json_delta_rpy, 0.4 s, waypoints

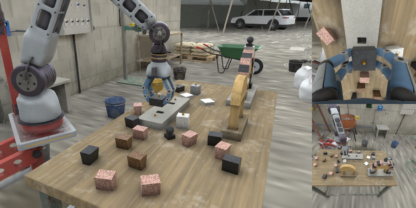R 697 -270 101, 0 1 -100, 52 -85 -1, 49, tips 18 -32 146, 18 33 146, -18 33 146, -18 -32 146. Base. Camera 174 -1028 423, 52 78 -35, 83 -56 0

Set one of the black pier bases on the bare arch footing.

{"arm": {"position": {"x": -14.8, "y": 0.8, "z": -12.3}, "rotation": {"roll": -0.4, "pitch": 0.2, "yaw": -1.7}, "grip": 0.27, "thumb": {"thumb_x": 0.0, "thumb_y": 30.9, "thumb_z": -11.9}, "index": {"index_x": 0.0, "index_y": -45.3, "index_z": -20.5}, "middle": {"middle_x": 0.0, "middle_y": -45.3, "middle_z": -20.5}, "ring": {"ring_x": 0.0, "ring_y": 45.3, "ring_z": -20.6}}, "base": {"forward": 0.1, "left": 0.1, "turn_left": 0.0}}
